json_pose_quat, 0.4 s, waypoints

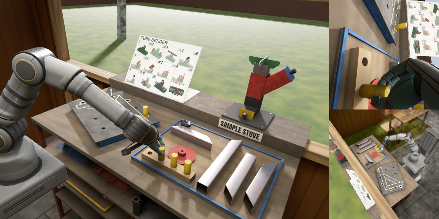R 398 -359 72, 32 -37 -87, 76 65 0, 18, tips 13 25 104, 18 56 105, 3 55 104. Base. Camera -132 -738 604, 72 50 -48, 59 -80 4
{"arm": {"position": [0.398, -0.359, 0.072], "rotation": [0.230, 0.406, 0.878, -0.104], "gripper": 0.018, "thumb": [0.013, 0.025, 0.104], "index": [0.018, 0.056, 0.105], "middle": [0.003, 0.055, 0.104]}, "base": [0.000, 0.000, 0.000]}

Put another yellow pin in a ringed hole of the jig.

{"arm": {"position": [0.400, -0.357, 0.102], "gripper": 0.003, "thumb": [0.014, 0.036, 0.101], "index": [0.017, 0.047, 0.102], "middle": [0.004, 0.052, 0.104]}}
